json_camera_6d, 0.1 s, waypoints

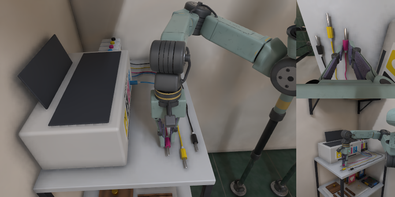R 55 109 569, 5 80 59, -100 3 4, 14. Camera 479, -5 -77 -63
{"arm": {"position": [0.055, 0.109, 0.569], "rotation": [-0.015, 0.594, -0.805, -0.999, 0.030, 0.041], "gripper": 0.014}}

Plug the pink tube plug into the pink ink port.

{"arm": {"position": [0.053, 0.070, 0.574], "rotation": [-0.314, 0.573, -0.757, -0.949, -0.162, 0.271], "gripper": 0.000}}
